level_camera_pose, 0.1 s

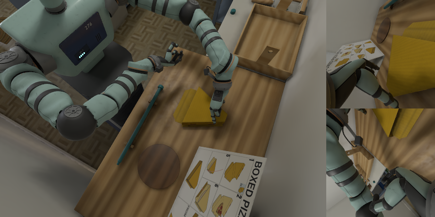R 28 536 473, 64 -36 68, 41 91 9, 23, tips 14 15 91, 13 64 91, 6 36 63. L 179 651 236, 36 92 -19, 46 0 89, 60, tips 13 10 103, 13 -89 104, 6 -36 62. Base. Camera 1548, -7 93 36, 100 8 0
R507634368564464568541591509023t500500500i500500500m500500500 L545663309536592481546500589060t500500500i500500500m500500500 B500500500

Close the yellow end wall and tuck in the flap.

R509642366589478539508594533022 Lt500500499m500499499
